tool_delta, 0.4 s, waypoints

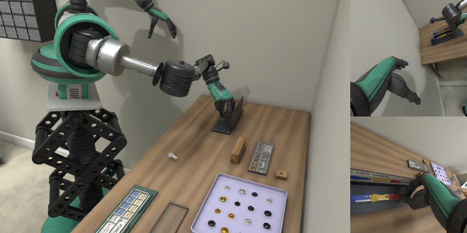R 195 535 1052, 1 100 0, 58 0 -82, 3, tips 14 37 123, 23 52 124, 6 60 125, -10 43 56, -22 42 51. L -67 290 1408, 0 100 1, -100 0 -1, 96, tips 15 12 123, 21 -106 124, 4 -106 125, -13 -107 122, -28 -104 102. Base. Camera 597, 0 46 89, 100 1 0

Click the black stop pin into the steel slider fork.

R497501514500499500497t504521491i497491496m500487495r500500500l500500500 L500498500500500500500 B500500500
